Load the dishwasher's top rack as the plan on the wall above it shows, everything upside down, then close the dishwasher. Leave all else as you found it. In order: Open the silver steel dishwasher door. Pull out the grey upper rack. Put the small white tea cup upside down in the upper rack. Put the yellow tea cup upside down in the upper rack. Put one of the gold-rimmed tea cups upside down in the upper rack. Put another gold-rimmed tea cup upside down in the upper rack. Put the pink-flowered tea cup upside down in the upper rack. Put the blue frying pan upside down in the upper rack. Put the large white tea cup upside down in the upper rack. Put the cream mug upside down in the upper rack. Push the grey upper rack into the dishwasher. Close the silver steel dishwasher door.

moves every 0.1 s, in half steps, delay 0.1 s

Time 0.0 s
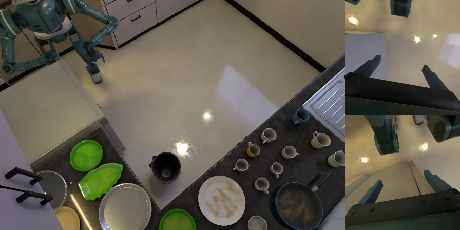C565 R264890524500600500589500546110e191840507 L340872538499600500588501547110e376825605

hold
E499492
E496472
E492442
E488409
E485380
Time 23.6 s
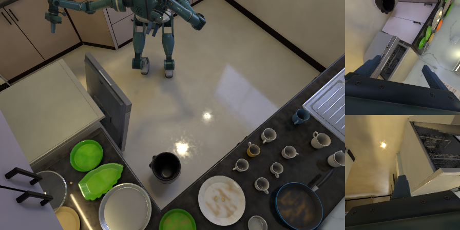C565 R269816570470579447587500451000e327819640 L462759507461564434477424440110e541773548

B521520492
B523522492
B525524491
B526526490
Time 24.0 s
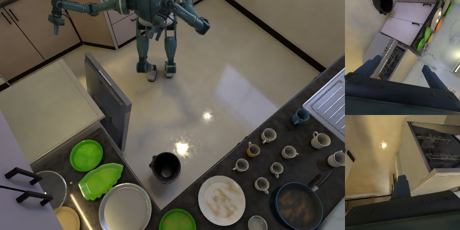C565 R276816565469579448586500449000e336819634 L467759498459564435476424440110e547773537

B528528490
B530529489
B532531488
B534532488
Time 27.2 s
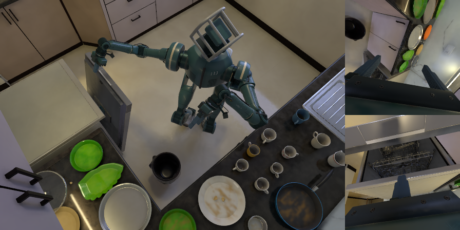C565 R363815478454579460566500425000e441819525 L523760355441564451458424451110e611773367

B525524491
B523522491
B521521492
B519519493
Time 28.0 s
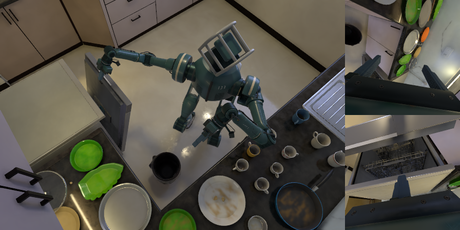C565 R373815464452579462562500422000e453819507 L527760333439564454456424453110e616773341

B508508497
B506506498
B503504499
hold
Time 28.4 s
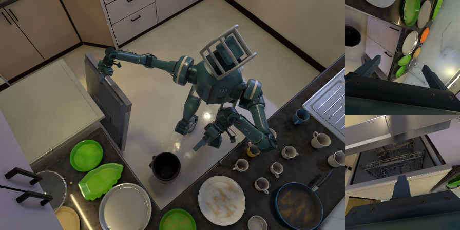C565 R375815461452579463561500421000e456819503 L528760328438564454456424453110e617773335

hold
hold
hold
hold
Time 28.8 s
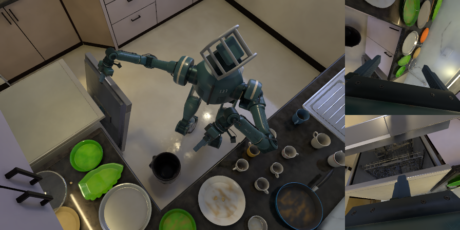C565 R375815460452579463561500421000e456819503 L528760328438564454456424453110e617773335

R500502500 L500502500
R500512500e500512500 L500512500e500512500
R500528500e500528500 L500528500e500528500
R500542500e500542500 L500542500e500542500
R500548500e502546501 L500548500e500546500
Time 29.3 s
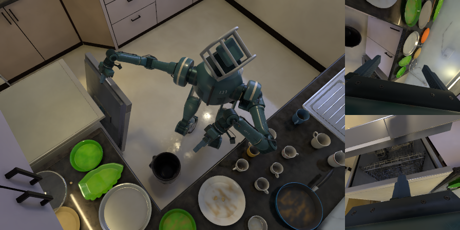C565 R375820460452579463561500421000e456822503 L528764328438564454456424453110e617776335

R500546500e500546500 L500546500e500546500
R500534500e498538499 L500534500e499536502
R500518500e498520499 L500516500e497520503
R500504500
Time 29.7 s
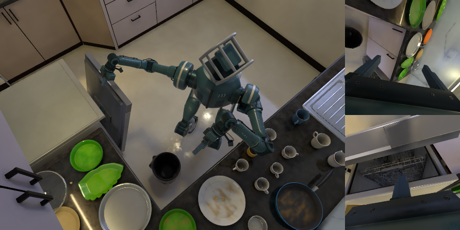C565 R375828460452579463561500421000e456831503 L528772328438564454456424453110e617786335

hold
hold
hold
R495510496
R488522493
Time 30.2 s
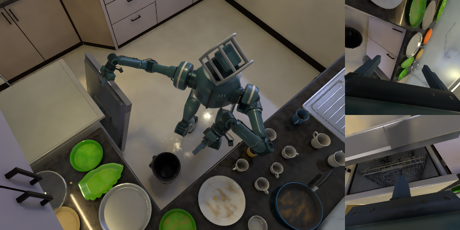C565 R375828460452579463561500421000e456832503 L528772328438564454456424453110e617786335

R480538487
R475550483500502500500
R477556487
R487554494
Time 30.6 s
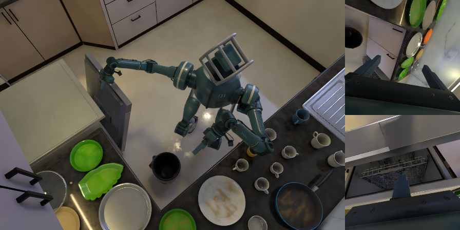C565 R371836458452580463561500421000e456833502 L528772328438564454456424453110e617786335

R508542509
R528530523
R545522534
R553522543500502497500
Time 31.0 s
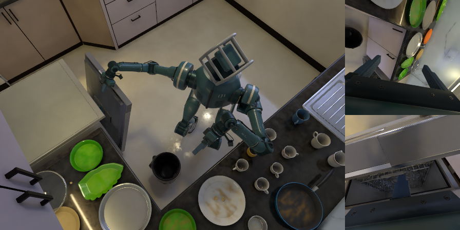C565 R373845460451579463561501421000e463839504 L528772328438564454456424453110e617786335

R561528549502500494500
R569536555505500491500
R573542559509500489500
R575546560510500488500
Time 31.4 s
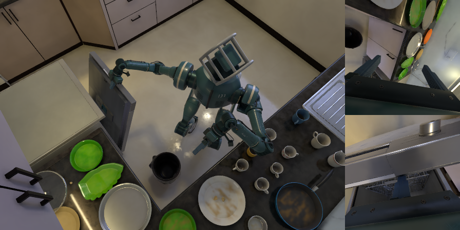C565 R385850469453581465560500420000e472844507 L528772328438564454456424453110e617786335

R576548559508500486500
R575548557508500486500
R573550556510500488500
R571554555510498488500
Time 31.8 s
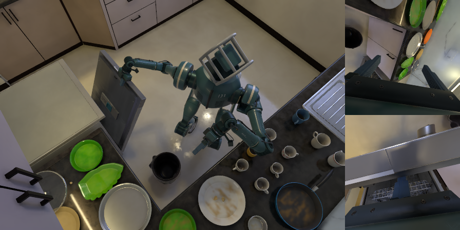C565 R401859482461587471560500420000e487848512 L528772328438564454456424453110e617786335

R569556555508500486500
R567558554508500486500
R565560553510500488500
R565564550509500489500
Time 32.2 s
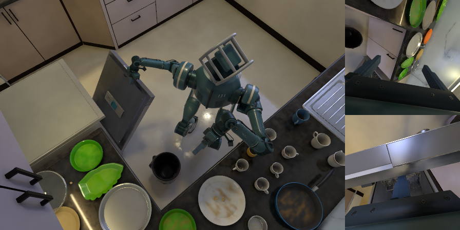C565 R415871494469592477560500420000e501849515 L528772328438564454456424453110e617786335

R562566547509500489500
R561570549510500488500
R559572548508500486500
R557572544508500486500
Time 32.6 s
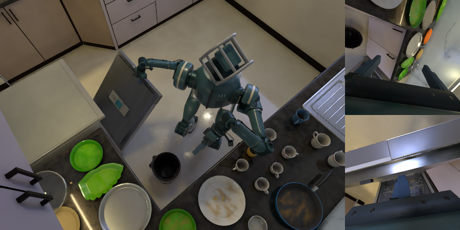C565 R429885505477596483560500420000e515849516 L528772328438564454456424453110e617786335

R553572540509500489500
R550572540509500489500
R545572536509500489500
R539566531509500489500
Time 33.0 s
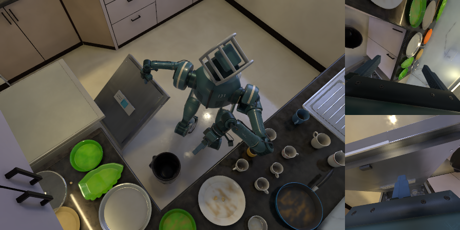C565 R441901514486598489560500420000e523849515 L528772328438564454456424453110e617786335

R525540517508500491500
R503506500505500494500
R473468479501500498500
R449446454497500503500
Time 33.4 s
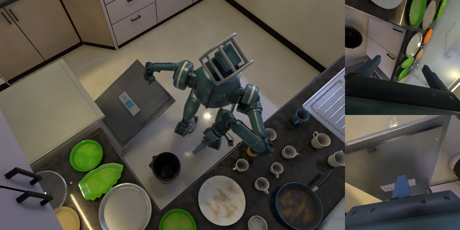C565 R446909518492600494560500420000e525849514 L528772328438564454456424453110e617786335

R433444433494500508500
R425454421489500514500
R418464414486500517500
R416470410487500520500e444530471
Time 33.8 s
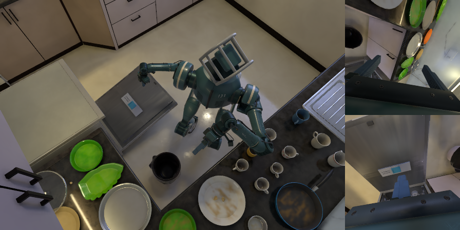C565 R430898503485598488560500420000e512852513 L528772328438564454456424453110e617786335

R416472407485500522500e444532465
R416472407484500520500e442526464
R416470407484500520500e440522462
R416472410484500520500
